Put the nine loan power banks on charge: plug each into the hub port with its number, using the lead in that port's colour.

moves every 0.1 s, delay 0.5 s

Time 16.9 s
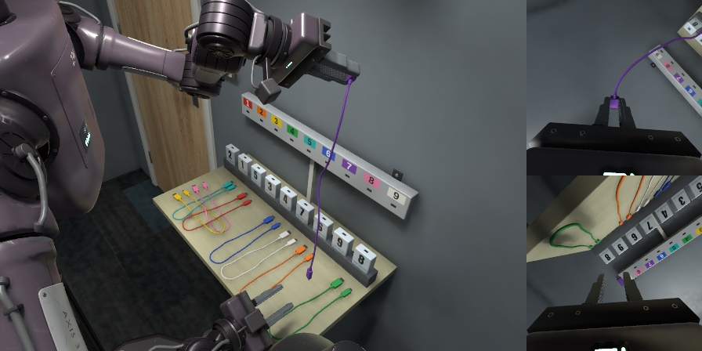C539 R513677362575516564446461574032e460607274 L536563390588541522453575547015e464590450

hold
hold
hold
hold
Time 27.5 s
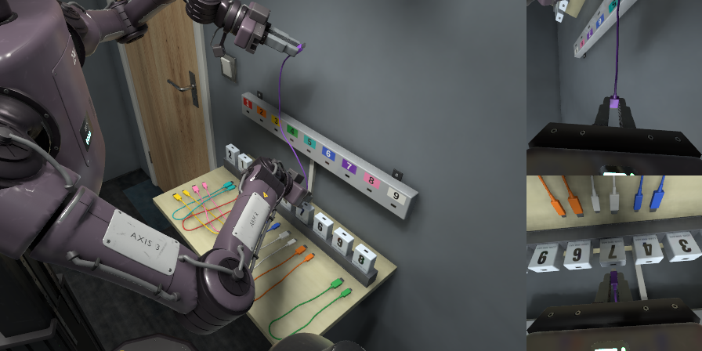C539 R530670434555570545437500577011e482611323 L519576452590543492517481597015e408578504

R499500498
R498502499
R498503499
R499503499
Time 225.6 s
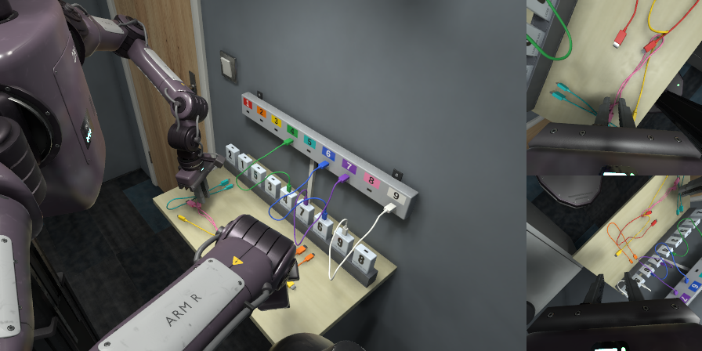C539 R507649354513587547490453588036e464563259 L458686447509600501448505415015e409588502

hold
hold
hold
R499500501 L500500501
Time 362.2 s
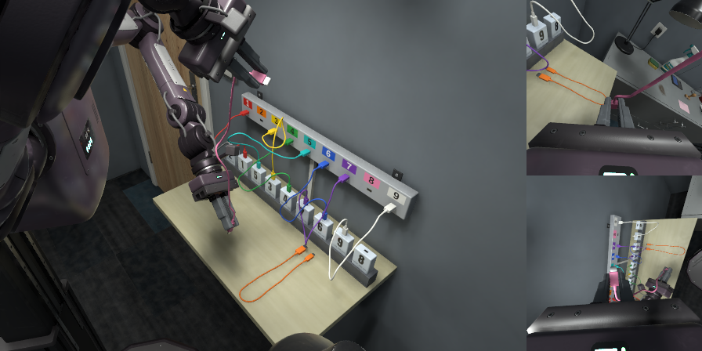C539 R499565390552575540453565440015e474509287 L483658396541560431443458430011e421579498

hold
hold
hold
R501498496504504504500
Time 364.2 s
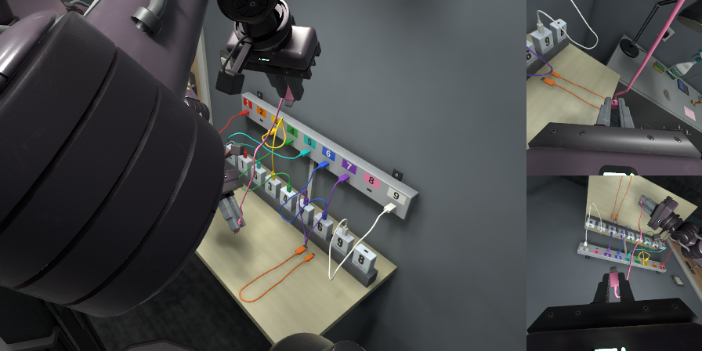C539 R513569383527584547417495556015e483525278 L490656393547565441453462421011e427580495

R521488497507535522500e501493508 L541493491508474498500
R524488497507536521500e502491510 L543490491507474500500
R526488498507536520500e503493512 L543490493506473502500
R527491499507535519500e506496514 L542491495506473504500
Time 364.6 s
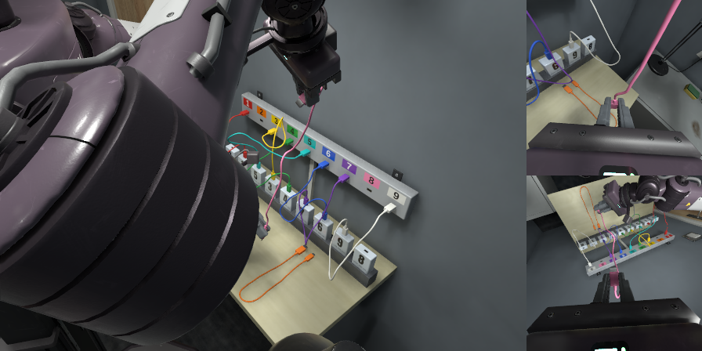C539 R520568381517585549463459584015e485527279 L506656388564571470482476405011e445589483

R528496499507535518500e505496513 L541492496506474505500
R529502500507536518500e507500513 L543497500507476503500
R529508500507536519500e511507513 L544504506508479500500
R528516500508535519500e513513511 L541513515506486497500
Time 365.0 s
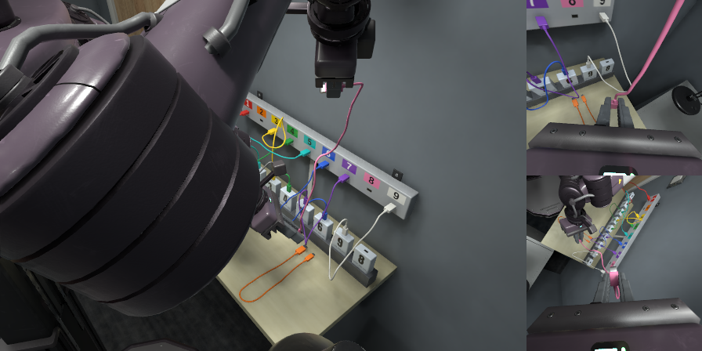C539 R530563380515585550526447581015e485524283 L526652384570572505521487403011e453609456

R528519500508535519500 L535522522505494495500
R527519501508536519500 L529525525504498495500
R526518502508535518500 L523524523503500496500
R523516500508531516500 L515520517501501497500
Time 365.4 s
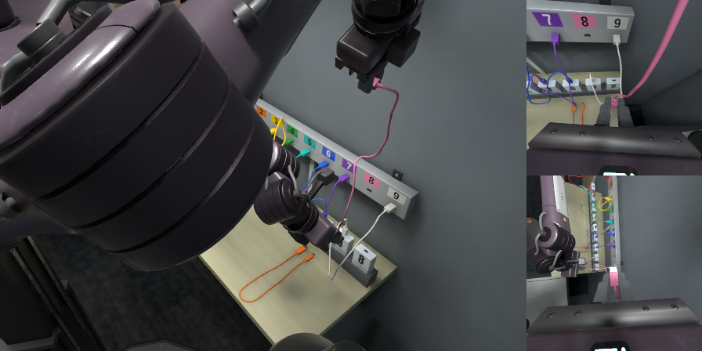C539 R543562379517584551576456547015e488525288 L545651382557573537556498417011e463607430

R520512499507526514500 L509515511
R515508499505519511500 L504508506
R509504500504513507500 L500503503
R502502501502507503500
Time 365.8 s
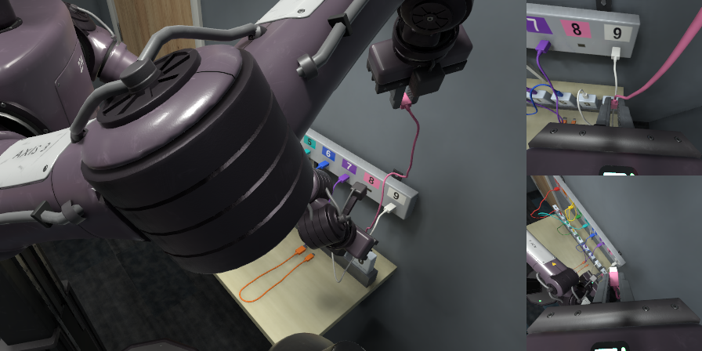C539 R557571379520584551598480495015e493531291 L559660390557567548564500424011e469599425

hold
hold
R498499501
hold
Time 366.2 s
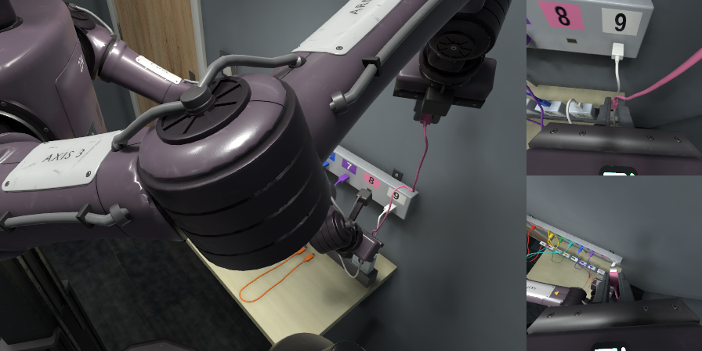C539 R566576378521583551592501460015e496535295 L564666393558566548564500423011e469599424

hold
R498499502
R498499503 L498498502
hold
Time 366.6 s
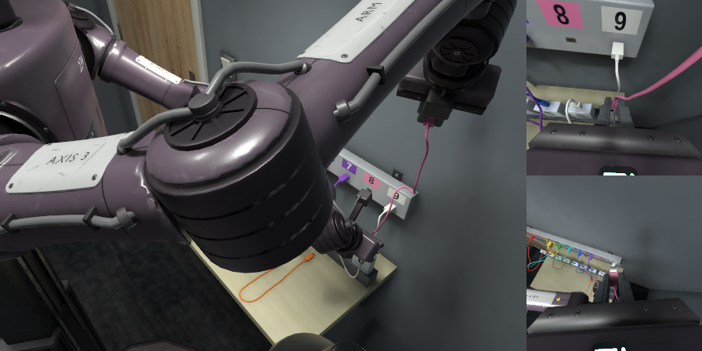C539 R566576378522583552590503456015e496536295 L563667394558566548564500423011e469599424

hold
hold
hold
hold
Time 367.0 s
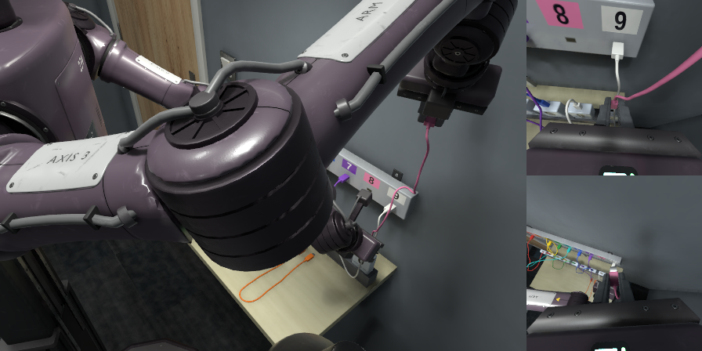C539 R567576379522583552590503456015e496536295 L563667394558566548564500423011e469599424

L498499501
hold
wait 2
L497506502501500499500
L496511503502501498500
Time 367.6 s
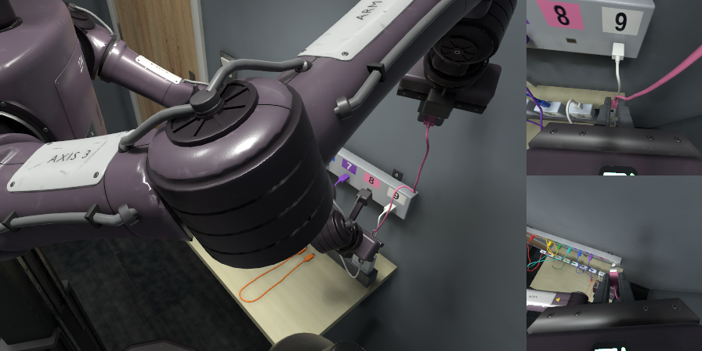C539 R567576379522583551590503456015e496536295 L563666394558566548564500423011e469599424

L496509502
L498504501
hold
L498500501
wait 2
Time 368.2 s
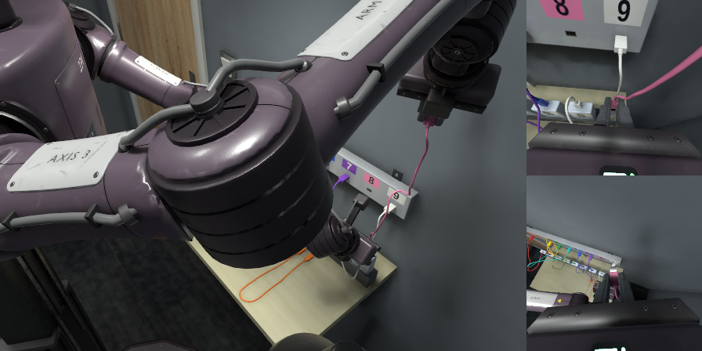C539 R567576379522583551590503456015e496536295 L563670395560564549563500422011e469599424

hold
L498500501
L498501501500499501500
L498502501
L498502501
L498504501
L498505501
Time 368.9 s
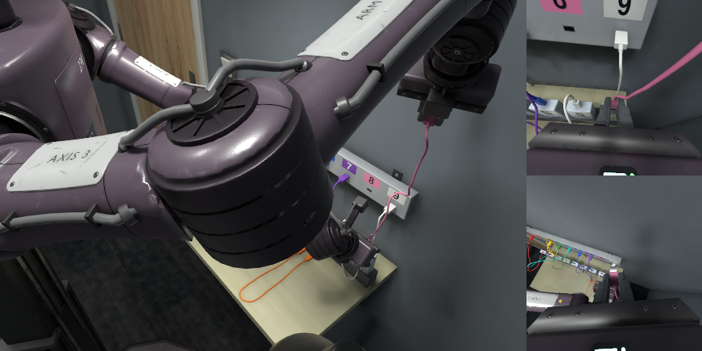C539 R567576379522583551590503456015e496536295 L563671394560564548563500422011e469599423

L498507501
L498509502
hold
hold
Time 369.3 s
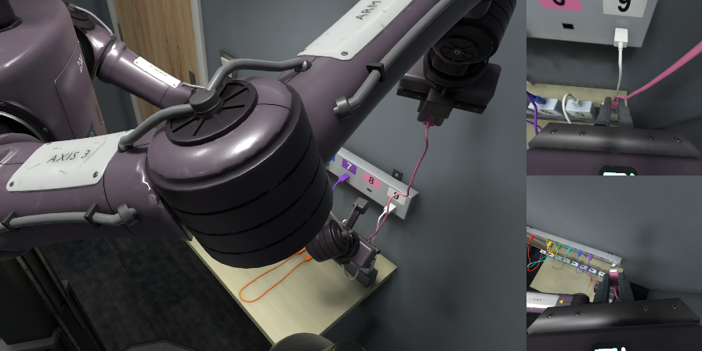C539 R566576379522583552590503456015e496536295 L563672394559564549564501423011e469599421

hold
hold
L498507501
L498509501
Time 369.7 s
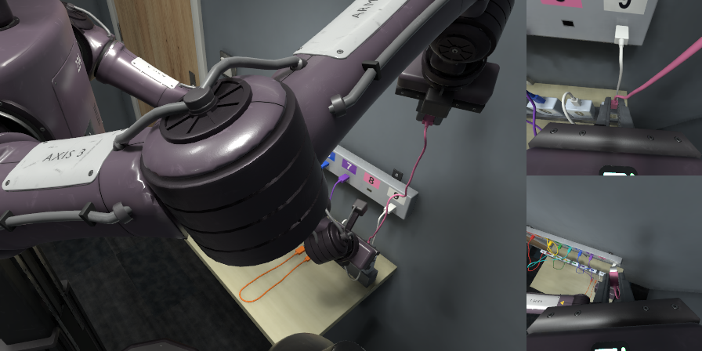C539 R566576379522583552590503456015e496536295 L563673394560563549564500423011e468600419

L498511501499501501500
L498512501
L498509502
L498505502
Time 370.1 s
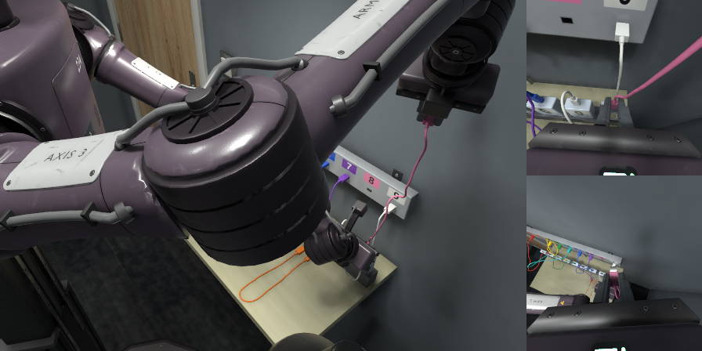C539 R566576379522583551590503456015e496536295 L563673394559563550564500423011e468599419

L498503502
L498501501
hold
hold
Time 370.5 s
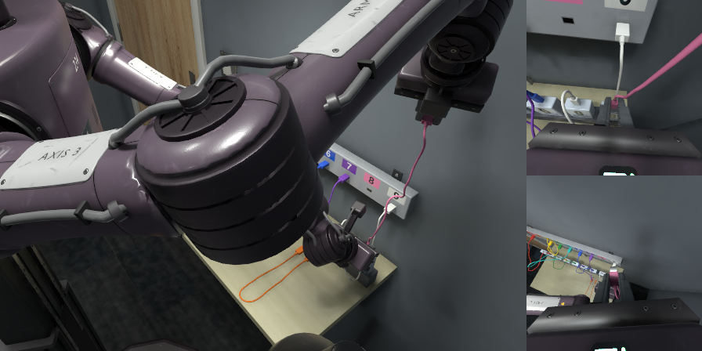C539 R566576379522583552590503456015e496536296 L563673394560562550564500423011e468599419

hold
hold
L498500501499500501513
hold
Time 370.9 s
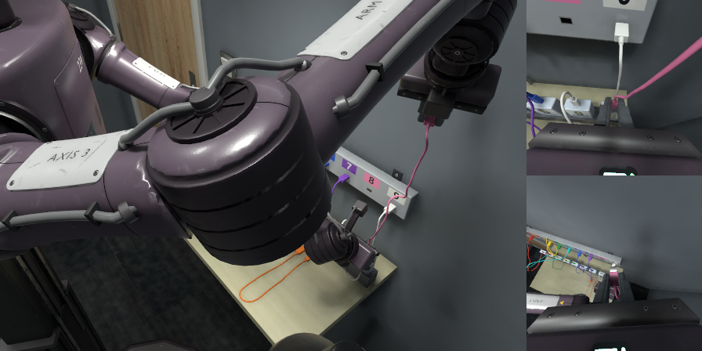C539 R567577379522583551590503456015e496536296 L563673394560564549563500423011e469600420

hold
hold
hold
hold
